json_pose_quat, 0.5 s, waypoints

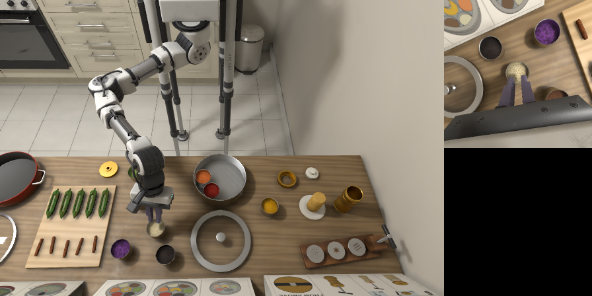R 844 -130 79, 35 -8 -93, -21 -98 1, 14. Base. Camera 1132 40 883, -55 5 -83, 6 100 2
{"arm": {"position": [0.844, -0.130, 0.079], "rotation": [0.023, 0.978, -0.101, 0.180], "gripper": 0.014}, "base": [0.000, 0.000, 0.000]}

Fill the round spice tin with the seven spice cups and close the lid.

{"arm": {"position": [0.856, -0.132, 0.057]}}
